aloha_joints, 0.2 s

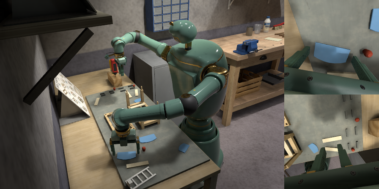R joints 144 63 -115 114 -107 113 11, 458 -312 198, 0 0 -100, -1 -100 0, 30. L joints 104 30 -99 58 -115 98 -115, 658 262 37, 0 -1 -100, -92 39 0, 108. Torso joints 211. Base. Camera 852 992 763, -33 -81 -48, -91 41 -7
[1.816, 0.524, -1.732, 1.021, -2.002, 1.717, -2.005, 0.98, 2.506, 1.091, -2.015, 1.991, -1.873, 1.972, 0.199, 0.27, 0.211, 0.000, 0.000, 0.000]

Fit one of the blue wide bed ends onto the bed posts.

[1.794, 0.519, -1.730, 1.009, -2.003, 1.695, -2.000, 0.98, 2.506, 1.091, -2.015, 1.990, -1.873, 1.972, 0.199, 0.27, 0.211, 0.000, 0.000, 0.000]
